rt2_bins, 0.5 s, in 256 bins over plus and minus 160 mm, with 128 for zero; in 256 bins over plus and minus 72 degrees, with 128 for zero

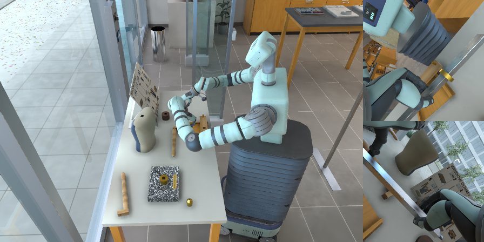R 517 -136 129, 16 -11 -98, 92 38 10, 11, tips 13 25 104, 19 48 106, 3 49 105. L 448 17 103, 16 -11 -98, 92 39 11, 11, tips 13 -24 104, 17 -47 105, 3 -48 105. Base. Camera 173 1182 1142, 21 -74 -64, -97 -26 -1

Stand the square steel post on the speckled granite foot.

0 160 170 203 108 107 148 255 128 128 128 128 128 128 128 128 128 150 153 170 108 107 147 255 128 128 128 128 128 128 128 128 128 128 128 128
